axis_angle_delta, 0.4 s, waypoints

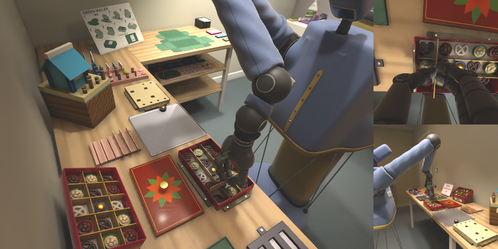R 557 232 69, 3 -4 -100, 22 -97 5, 0, tips 0 -10 176, 15 9 178, -15 9 177. Base. Camera 855 599 674, -26 -71 -65, -95 31 5

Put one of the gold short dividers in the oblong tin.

position: 0.0 -0.1 -0.9; rotation: -0.32 0.95 0.00 1.6; gripper: 0.0; thumb: 0.0 1.7 -0.8; index: 0.0 -1.3 -0.6; middle: 0.0 -1.4 -0.6
base: 0.0 0.0 0.0
